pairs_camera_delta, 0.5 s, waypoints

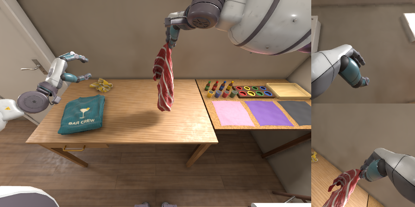R 73 -282 536, -7 34 94, -20 -92 32, 0, tips 22 53 154, 32 66 156, 6 60 154. L -351 -179 570, 49 -30 82, 13 95 28, 50, tips 21 -22 153, 30 -93 155, 6 -93 154. Base. Head 0 49. Camera 1546, 0 -66 -75

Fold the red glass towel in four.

R: position x=+0 y=+0 z=+0 thumb thumb_x=+3 thumb_y=+32 thumb_z=-15 index index_x=-4 index_y=-24 index_z=-11 middle middle_x=+1 middle_y=-9 middle_z=-5 | L: position x=-32 y=-4 z=-7 rotation rx=+1.3 ry=+4.0 rz=-15.7 grip=+1 thumb thumb_x=+0 thumb_y=+0 thumb_z=+0 index index_x=+0 index_y=+0 index_z=+0 middle middle_x=+0 middle_y=-1 middle_z=+0 | base forward=+0 left=+0 turn_left=+0.0
